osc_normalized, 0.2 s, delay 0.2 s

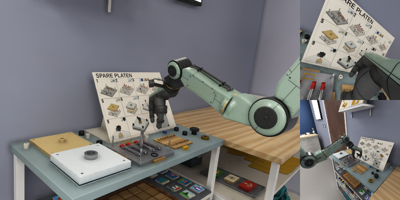R 721 -4 95, 1 -1 -100, 93 -36 1, 31, tips 20 22 149, 20 90 150, 8 53 90, -14 49 80. Base. Camera -4 691 377, 73 -66 -19, -65 -75 9

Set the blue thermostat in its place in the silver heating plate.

[0.077, -0.153, -0.020, -0.005, -0.007, -0.203, 0.65, -0.002, -0.014, 0.000, 0.000, 0.000, 0.000, 0.000, 0.000, 0.000, 0.000, 0.000, 0.000, 0.000, 0.000, 0.000]
